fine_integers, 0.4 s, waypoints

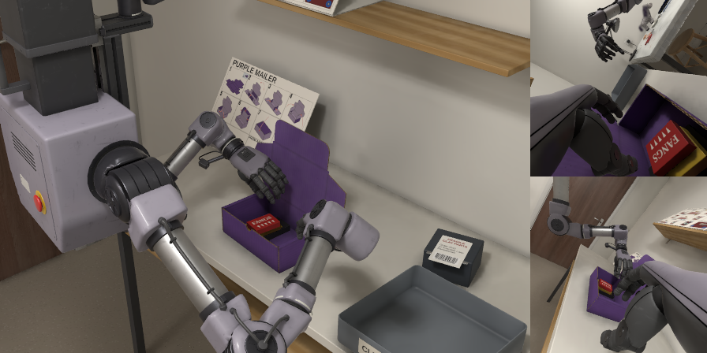R 411 -242 953, 10 39 -91, 24 88 41, 57, tips 15 11 124, 24 83 125, 5 83 125, -14 83 122, -36 84 109. L 523 79 889, 35 -37 -86, 9 93 -36, 62, tips 15 -8 125, 24 -85 126, 5 -85 125, -14 -85 122, -36 -85 109. Base. Camera -406 -1243 1872, 50 71 -50, 81 -58 -2
41071,-24200,95309,3933,29973,6387,5667,1497,1105,12423,2373,8264,12542,500,8279,12475,-1399,8285,12193,-3575,8364,10907,52341,7873,88877,258,27190,-5381,6245,1479,-789,12470,2398,-8522,12551,500,-8545,12539,-1419,-8506,12162,-3605,-8511,10932,0,0,0

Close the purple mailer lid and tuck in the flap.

46833,-22312,94499,7674,31380,7881,5711,1503,1053,12422,2389,8278,12544,500,8200,12475,-1418,8299,12195,-3588,8376,10905,51980,8376,87144,259,27187,-5380,5088,1481,-1388,12470,2382,-7861,12551,500,-7844,12543,-1401,-7804,12163,-3445,-7723,10938,61,-19,1
